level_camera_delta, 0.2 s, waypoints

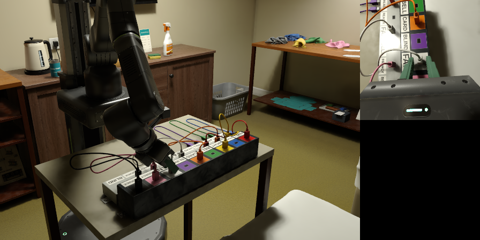R -30 472 819, 46 79 41, 66 0 -75, 28. Base. Camera 566, 0 38 93, 100 0 0

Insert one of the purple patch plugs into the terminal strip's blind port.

R499501500500500500500 B500500500
